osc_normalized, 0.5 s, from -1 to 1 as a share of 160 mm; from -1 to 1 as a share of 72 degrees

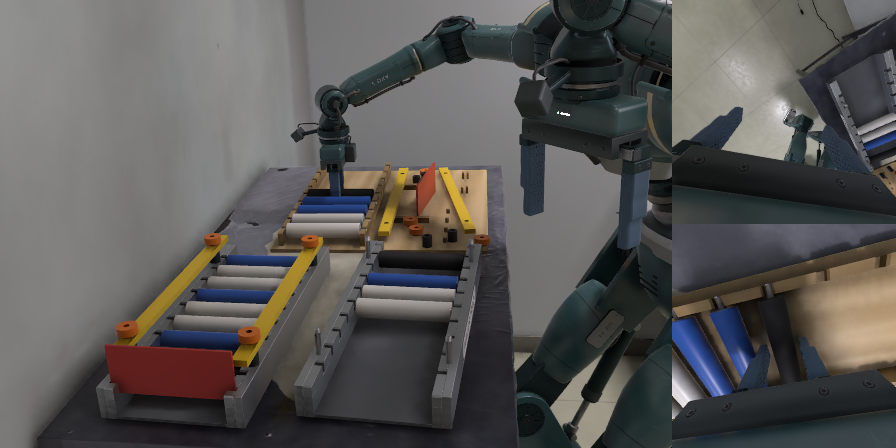R 420 -529 33, -1 0 -100, -34 -94 1, 41. L 355 459 309, -1 0 -100, 35 -93 0, 110. Base. Camera 708 1145 590, -15 -93 -35, -98 19 -6

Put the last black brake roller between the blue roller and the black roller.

[0.001, 0.001, 0.054, 0.000, 0.000, 0.000, 0.62, 0.000, 0.000, 0.000, 0.000, 0.000, 0.000, -1.00, 0.000, 0.000, 0.000]
